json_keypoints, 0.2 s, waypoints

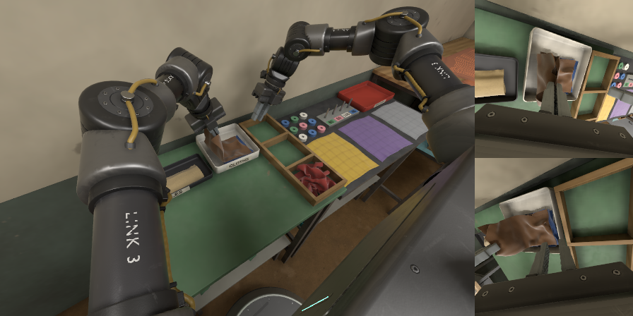R 624 -296 133, 6 38 -92, -10 -92 -38, 19. L 643 -118 133, 11 -38 -92, -12 -92 36, 3. Base. Camera 161 175 615, 52 -43 -74, -60 -80 5
{"right": {"points": [616.3, -340.7, 243.6, 625.8, -277.5, 140.2, 621.8, -313.7, 125.2]}, "left": {"points": [629.3, -72.5, 243.1, 641.6, -128.3, 137.0, 644.4, -107.4, 128.7]}, "base": [0.0, 0.0, 0.000]}

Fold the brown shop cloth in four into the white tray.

{"right": {"points": [616.5, -340.3, 243.4, 625.9, -277.2, 139.9, 621.9, -313.3, 125.0]}, "left": {"points": [622.7, -90.8, 236.9, 638.8, -147.3, 131.8, 641.3, -128.9, 124.2]}}
